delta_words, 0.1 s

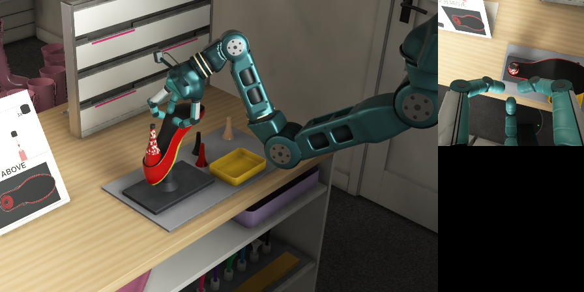R -86 798 1448, -38 91 14, 83 27 50, 25, tips 0 -20 137, 18 10 137, -18 10 137. Base. Camera 1955, 2 52 86, 100 -5 0

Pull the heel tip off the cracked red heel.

R left 11 down 4 away 7 tipnear 3 tipright 8t500500500i500500500m500500500
